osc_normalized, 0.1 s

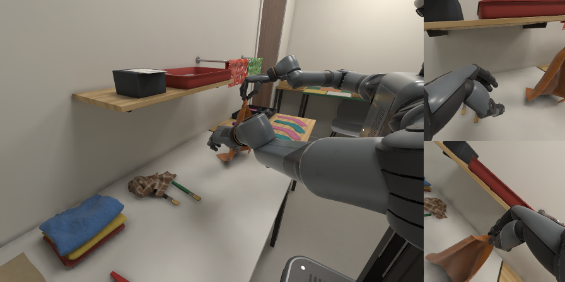R 587 -152 1119, 36 9 -93, 89 27 37, 0, tips 15 38 124, 24 51 125, 6 53 125, -13 48 121. L 525 138 1009, 16 -56 -81, -99 -4 -16, 43, tips 17 -17 124, 26 -77 124, 6 -77 125, -15 -78 121. Base. Camera 263 689 1317, 46 -77 -43, -85 -52 2

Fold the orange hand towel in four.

[-0.003, 0.030, 0.066, -0.004, -0.005, -0.033, 1.00, 0.000, 0.000, 0.000, 0.000, 0.000, 0.000, 0.000, 0.000, 0.000, 0.000, 0.000, 0.000, -0.001, 0.007, 0.002, -0.052, 0.021, 0.050, 0.10, 0.000, 0.000, 0.000, 0.000, 0.000, 0.000, 0.000, 0.000, 0.000, 0.000, 0.000, 0.000, 0.000, 0.000, 0.000]
